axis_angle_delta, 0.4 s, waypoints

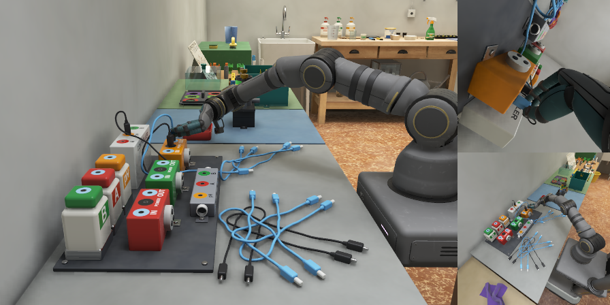R 616 -202 98, 94 25 -25, -25 97 3, 6, tips 9 28 104, 17 48 106, 3 46 106. Base. Camera 476 863 415, 0 -94 -33, -100 0 0

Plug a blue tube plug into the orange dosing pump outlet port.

position: 0.0 0.2 0.2; rotation: -0.28 0.94 -0.20 2.0; gripper: 0.0; thumb: 0.6 2.8 -1.3; index: 0.0 -1.9 -0.9; middle: 0.1 -1.1 -0.5
base: 0.0 0.0 0.0
